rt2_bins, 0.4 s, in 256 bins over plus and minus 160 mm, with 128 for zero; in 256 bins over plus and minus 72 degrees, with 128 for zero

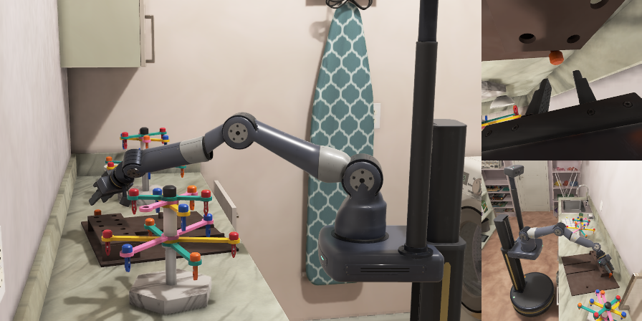R 853 -222 105, 61 -49 -63, 63 78 1, 38. Base. Camera 400 1821 633, 0 -98 -19, -100 0 0

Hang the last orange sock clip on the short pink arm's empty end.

0 129 127 111 128 128 127 167 128 128 128
